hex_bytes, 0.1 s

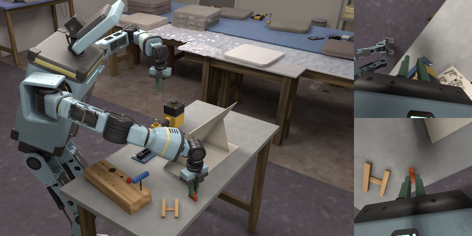R 85 1005 1195, -1 100 0, 80 0 60, 12. L -73 834 1838, 1 100 0, 98 0 -18, 20. Base. Camera 1042, 1 48 88, 100 -2 0

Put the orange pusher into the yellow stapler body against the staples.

8018017FA800800800EA6800800800800800800D1B800800800
